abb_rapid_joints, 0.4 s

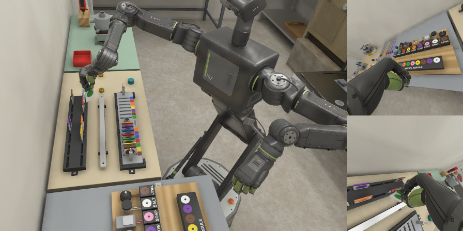R joints 111 56 -116 104 -114 99 -59, 485 -389 166, 1 -3 -100, 24 -97 3, 0, tips 15 40 124, 24 54 125, 6 55 125, -9 41 57, -21 40 52. L joints 72 96 -62 132 -105 67 -140, 382 363 206, 1 0 -100, -100 0 -1, 0, tips 15 -42 124, 24 -50 125, 6 -50 125, -10 -42 60, -22 -40 55. Torso joints 445. Base. Camera 920 558 947, -53 -51 -67, -75 66 9
T_ROB_R: MoveAbsJ [110.5,56.2,-116.1,103.8,-114.1,99.0,-59.0], vmax, fine, tool0;
T_ROB_R: g_MoveTo 0.0;
T_ROB_R: Set_thumb [14.8,39.8,123.9];
T_ROB_R: Set_index [23.8,54.4,124.7];
T_ROB_R: Set_middle [6.4,54.8,124.9];
T_ROB_R: Set_ring [-9.5,41.4,57.5];
T_ROB_R: Set_little [-21.3,40.3,52.5];
T_ROB_L: MoveAbsJ [72.2,95.5,-62.4,131.6,-105.5,66.5,-139.5], vmax, fine, tool0;
T_ROB_L: g_MoveTo 0.0;
T_ROB_L: Set_thumb [14.9,-41.9,124.1];
T_ROB_L: Set_index [24.2,-50.0,125.3];
T_ROB_L: Set_middle [5.8,-49.9,125.0];
T_ROB_L: Set_ring [-9.8,-41.5,60.4];
T_ROB_L: Set_little [-21.6,-40.3,54.7];
Set_torso [445.1];
Set_base [0.0,0.0,0.0];

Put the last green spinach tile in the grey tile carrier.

T_ROB_R: MoveAbsJ [113.2,42.3,-121.2,106.8,-87.4,109.0,-15.4], vmax, fine, tool0;
T_ROB_R: Set_thumb [16.5,49.7,120.0];
T_ROB_R: Set_index [22.6,49.3,122.9];
T_ROB_R: Set_middle [6.0,50.0,122.8];
T_ROB_R: Set_ring [-10.5,42.3,55.7];
T_ROB_R: Set_little [-21.0,40.3,52.4];
T_ROB_L: MoveAbsJ [72.2,95.6,-62.5,131.6,-105.5,66.4,-139.5], vmax, fine, tool0;
T_ROB_L: Set_thumb [14.9,-43.7,122.8];
T_ROB_L: Set_index [23.2,-49.0,125.2];
T_ROB_L: Set_middle [5.6,-48.8,124.5];
T_ROB_L: Set_ring [-9.8,-41.6,60.4];
T_ROB_L: Set_little [-21.3,-40.3,54.8];
Set_base [-0.1,0.1,0.0];
